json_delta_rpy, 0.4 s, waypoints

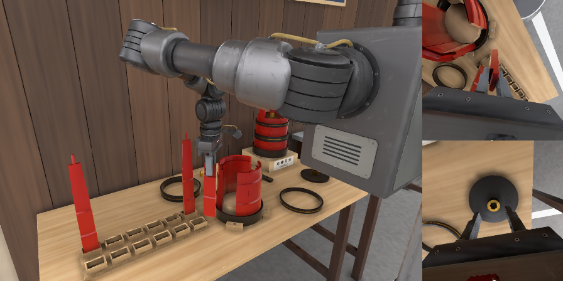R 498 -468 76, -1 0 -100, -1 -100 0, 54. L 466 184 234, 0 0 -100, -62 79 0, 16. Base. Camera -191 620 631, 78 -52 -35, -56 -83 0

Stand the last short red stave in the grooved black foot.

{"right": {"position": {"x": -0.1, "y": 0.0, "z": 0.0}, "rotation": {"roll": 0.4, "pitch": -0.3, "yaw": 0.5}}, "left": {"position": {"x": -7.7, "y": -76.4, "z": -0.8}, "rotation": {"roll": -0.1, "pitch": 0.1, "yaw": -8.5}, "grip": 0.08}}
